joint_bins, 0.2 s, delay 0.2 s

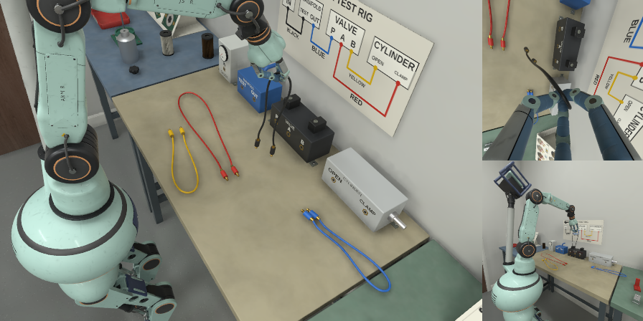R joints 8 0 97 10 49 2, 518 -41 364, 46 5 -88, 86 -27 43, 0, tips 0 -6 146, 6 3 147, -5 4 147. Torso joints 280. Base. Camera 62 -747 924, 31 61 -73, 90 -43 2

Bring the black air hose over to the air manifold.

104 128 129 122 126 177 2 128 128 128 128 128 128 128 128 128 128 128 128 128
